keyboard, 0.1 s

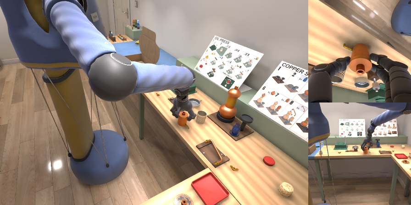R 211 702 821, 20 94 29, -83 0 56, 49, tips 0 -35 176, 15 37 178, -15 36 178. Base. Camera 765, 3 59 81, 100 -4 0

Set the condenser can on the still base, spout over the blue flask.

> d1 r12 e1 x15
